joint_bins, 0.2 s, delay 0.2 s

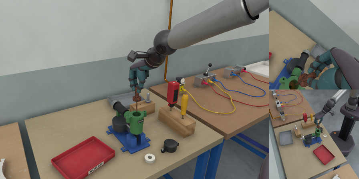R joints -4 20 -13 100 -19 23 33, 602 -88 1126, 6 -2 -100, 90 -42 6, 6, tips 15 36 124, 24 57 125, 5 57 126, -10 43 56, -22 42 51. Torso joints 748. Camera 234 522 1455, 48 -77 -42, -84 -53 2

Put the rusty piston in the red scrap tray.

128 128 128 128 128 128 128 0 128 125 130 129 130 129 128 129 129 128 128 128 128 128 128 128
